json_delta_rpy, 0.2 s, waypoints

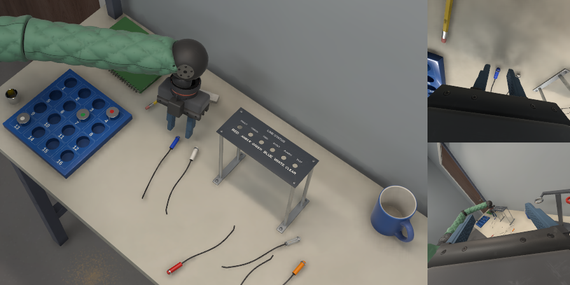R 766 -151 485, 5 100 -7, 95 -7 -29, 110. L 515 631 32, -15 -18 -97, 77 -64 0, 38. Camera 430 -175 1278, 11 51 -85, 98 -20 0

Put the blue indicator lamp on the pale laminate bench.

{"right": {"position": {"x": 0.0, "y": -0.1, "z": -0.1}, "rotation": {"roll": 0.0, "pitch": 0.0, "yaw": 0.1}}, "left": {"position": {"x": -2.7, "y": -2.7, "z": 34.3}, "rotation": {"roll": 3.8, "pitch": -3.3, "yaw": -0.1}, "grip": 0.55}}
